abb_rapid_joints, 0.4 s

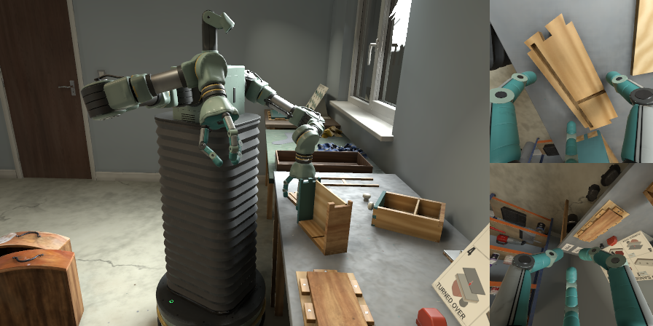R joints 96 81 -78 119 104 -114 41, 468 -504 1131, 48 -31 -82, 80 54 26, 29, tips 0 -23 146, 19 11 146, -20 12 146. L joints 64 9 -81 90 103 -114 -16, 457 -27 845, -1 -2 -100, 66 75 -2, 117, tips 0 67 147, 58 -33 147, -58 -33 147. Torso joints 408. Base. Camera 904 -1118 1365, -51 80 -31, 84 54 1
T_ROB_R: MoveAbsJ [96.3,81.0,-77.9,118.7,104.2,-113.8,41.2], vmax, fine, tool0;
T_ROB_R: g_MoveTo 29.5;
T_ROB_R: Set_thumb [0.0,-23.0,146.3];
T_ROB_R: Set_index [19.1,11.0,146.0];
T_ROB_R: Set_middle [-20.0,11.7,146.5];
T_ROB_L: MoveAbsJ [64.0,9.0,-81.0,89.8,102.7,-114.1,-16.2], vmax, fine, tool0;
T_ROB_L: g_MoveTo 117.4;
T_ROB_L: Set_thumb [0.0,66.7,147.1];
T_ROB_L: Set_index [57.9,-33.3,146.9];
T_ROB_L: Set_middle [-57.7,-33.2,146.9];
Set_torso [407.9];
Set_base [0.0,0.0,0.0];

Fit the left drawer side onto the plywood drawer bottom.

T_ROB_R: MoveAbsJ [96.3,81.0,-77.9,118.6,104.2,-113.8,41.1], vmax, fine, tool0;
T_ROB_R: g_MoveTo 30.0;
T_ROB_R: Set_thumb [0.0,-23.7,146.5];
T_ROB_R: Set_index [18.9,12.0,146.0];
T_ROB_R: Set_middle [-20.1,12.0,146.4];
T_ROB_L: MoveAbsJ [63.7,8.8,-81.1,89.3,102.3,-114.1,-16.4], vmax, fine, tool0;
T_ROB_L: g_MoveTo 117.8;
T_ROB_L: Set_thumb [0.0,66.6,147.1];
T_ROB_L: Set_index [58.2,-33.5,146.8];
T_ROB_L: Set_middle [-58.0,-33.3,146.8];
